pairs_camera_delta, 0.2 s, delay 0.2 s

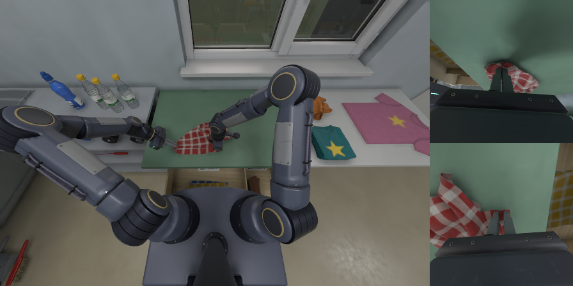R 16 27 799, 0 50 87, -6 87 -50, 10. L -227 10 788, 64 39 66, 1 -87 50, 2. Base. Head 0 60. Camera 1481, 0 -50 -87

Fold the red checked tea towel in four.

R: position x=+1 y=-2 z=+5 rotation rx=-0.1 ry=+0.0 rz=+0.0 grip=-8 | L: position x=+0 y=+0 z=+0 grip=-1 | base forward=+0 left=+0 turn_left=+0.0
